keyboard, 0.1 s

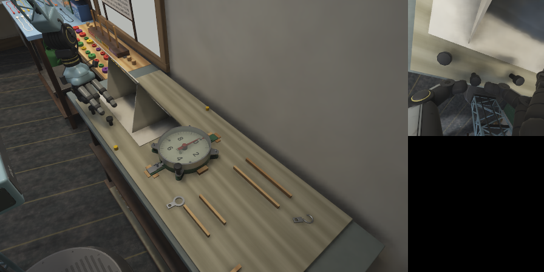R -464 659 881, 13 99 -9, 81 -16 -57, 33, tips 0 -29 158, 30 124 157, 0 27 160, -30 125 157. Camera 722, 1 69 72, 100 -1 0

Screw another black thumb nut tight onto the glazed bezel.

> f4 x1
